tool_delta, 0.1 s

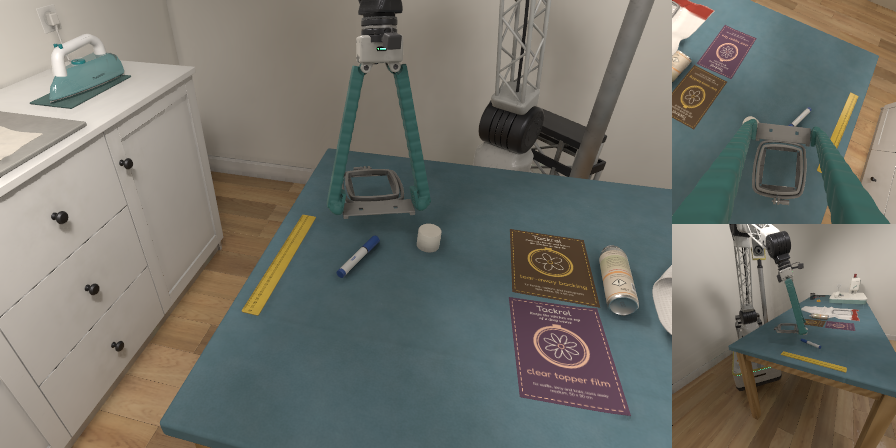R 81 509 760, 2 96 -29, -100 0 -8, 142. Camera 613, 0 60 80, 100 1 0

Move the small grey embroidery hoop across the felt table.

R556504517500503500492
